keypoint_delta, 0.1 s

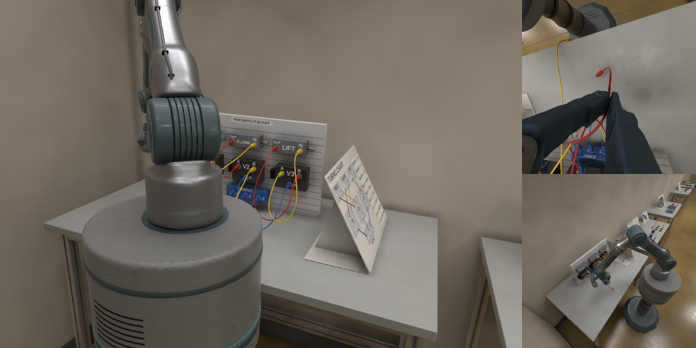R -292 410 1199, 19 97 -16, -60 24 76, 2. Base. Camera 593, 1 31 95, 100 -3 0

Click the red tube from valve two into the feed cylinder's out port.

R494511502483505506491501502 B500500500
